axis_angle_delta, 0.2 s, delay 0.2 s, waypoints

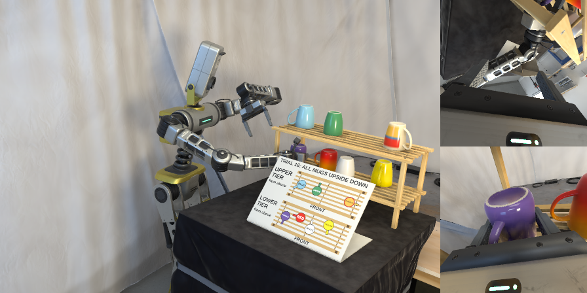R 536 172 154, -12 98 -14, 99 12 0, 76. L 403 8 294, 59 -27 -76, 81 20 55, 98. Base. Camera 1241 -1745 784, -49 82 -29, 85 52 3

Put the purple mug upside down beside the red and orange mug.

right position: -0.2 1.5 -0.8; gripper: 5.1
left position: 0.0 0.0 0.1; rotation: -0.50 -0.82 -0.29 0.6
base: 0.0 0.0 0.0
